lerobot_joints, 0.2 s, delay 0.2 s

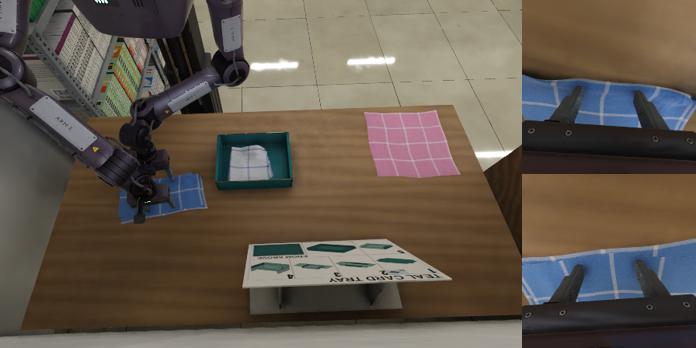R joints 69 -3 -118 57 -58 -3 -43, 446 17 18, -3 -1 -100, 28 -96 0, 70. L joints -1 2 -54 87 46 -77 25, 352 -10 19, 16 5 -99, -28 96 0, 69. Torso joints 878. Base. Camera 742 401 871, -46 -7 -88, -11 99 -2
{"right_j1.pos": 68.6, "right_j2.pos": -2.8, "right_j3.pos": -117.8, "right_j4.pos": 57.1, "right_j5.pos": -57.8, "right_j6.pos": -3.3, "right_j7.pos": -42.5, "right_grip.pos": 64, "left_j1.pos": -1.1, "left_j2.pos": 2.2, "left_j3.pos": -54.2, "left_j4.pos": 86.9, "left_j5.pos": 45.5, "left_j6.pos": -77.2, "left_j7.pos": 25.3, "left_grip.pos": 63, "t1.pos": 878.4, "forward.pos": 0.0, "left.pos": 0.0, "turn_left.pos": 0.0}

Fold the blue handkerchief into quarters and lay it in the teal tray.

{"right_j1.pos": 68.3, "right_j2.pos": -3.0, "right_j3.pos": -117.9, "right_j4.pos": 56.7, "right_j5.pos": -57.6, "right_j6.pos": -3.2, "right_j7.pos": -42.6, "right_grip.pos": 64, "left_j1.pos": -1.4, "left_j2.pos": 1.9, "left_j3.pos": -53.8, "left_j4.pos": 86.5, "left_j5.pos": 45.2, "left_j6.pos": -76.6, "left_j7.pos": 25.3, "left_grip.pos": 63, "t1.pos": 878.4, "forward.pos": -0.1, "left.pos": 0.0, "turn_left.pos": 0.0}
